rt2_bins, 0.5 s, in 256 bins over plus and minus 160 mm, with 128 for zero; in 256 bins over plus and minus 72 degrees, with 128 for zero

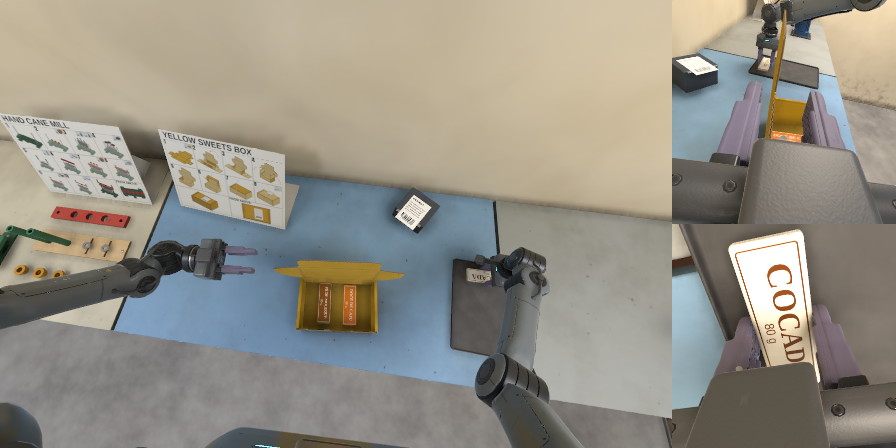R 433 -494 17, 0 0 -100, -100 4 0, 45. L 348 234 289, 6 -100 0, -100 -6 0, 36. Base. Camera 216 6 944, 36 4 -93, 10 -99 0

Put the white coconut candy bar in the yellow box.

0 128 129 137 128 128 128 162 128 128 128 128 128 128 158 128 128 128
